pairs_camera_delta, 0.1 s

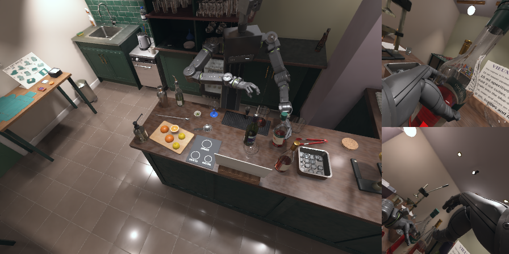R 402 -206 1126, 61 79 8, 36 -18 -92, 50, tips 13 7 104, 20 70 105, 5 71 105, -8 34 56, -17 33 50. L 571 46 1137, -66 75 -1, -59 -51 62, 70, tips 10 4 104, 18 -83 106, 4 -74 107, -12 -75 103, -23 -79 90. Base. Camera 1141, -10 -61 -79

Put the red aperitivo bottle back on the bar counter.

R: position x=+0 y=-1 z=+0 rotation rx=-0.1 ry=+0.0 rz=+0.0 grip=+1 thumb thumb_x=+0 thumb_y=-1 thumb_z=+0 index index_x=+0 index_y=+0 index_z=+0 middle middle_x=+0 middle_y=-1 middle_z=+0 little little_x=+0 little_y=+0 little_z=+0 | L: position x=+5 y=+12 z=+9 rotation rx=+3.3 ry=-6.7 rz=+1.0 grip=-15 thumb thumb_x=+6 thumb_y=-58 thumb_z=-10 index index_x=-1 index_y=+27 index_z=+1 middle middle_x=+0 middle_y=+19 middle_z=-4 ring ring_x=+0 ring_y=+6 ring_z=+0 little little_x=+0 little_y=+0 little_z=+0 | base forward=+0 left=+0 turn_left=+0.0
